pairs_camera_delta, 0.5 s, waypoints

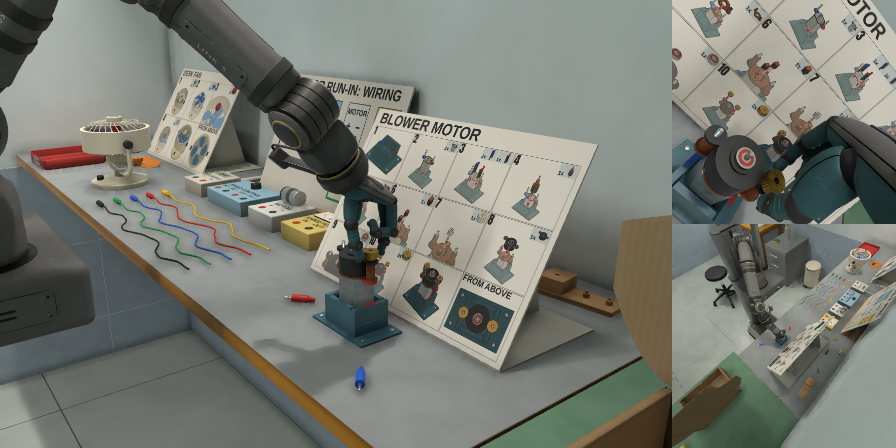R 46 34 840, 0 95 31, 83 -17 53, 14, tips 11 21 105, 15 58 106, 6 37 61. Base. Camera 411, -1 -95 -30

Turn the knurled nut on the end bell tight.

position x=+1 y=-1 z=+0 rotation rx=-0.2 ry=-0.1 rz=+0.6 grip=-14 thumb thumb_x=-5 thumb_y=+14 thumb_z=-1 index index_x=+6 index_y=-15 index_z=-2 | base forward=-1 left=+0 turn_left=+0.0
